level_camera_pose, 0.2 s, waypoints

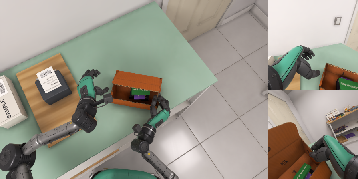R 120 845 280, -8 28 96, 95 -26 16, 0, tips 16 40 124, 21 55 127, 3 49 123, -12 48 120, -27 49 109. L -114 759 317, 37 79 49, 54 25 -81, 55, tips 15 -11 124, 21 -82 125, 4 -80 125, -12 -81 122, -28 -82 110. Base. Camera 962, 2 94 35, 100 -2 0
R530711320492528596595474516000t500500500i500500500m500500500r500500500l500500500 L472690329537579549554525419055t500500500i500500500m500500500r500500500l500500500 B500500500

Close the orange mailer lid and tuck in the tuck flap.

R529714321491531595595474518000t501533483i498472487m501494497r500499500l500499500 L470684332535581546540532414055i500499500m500499500r500499500l500498499
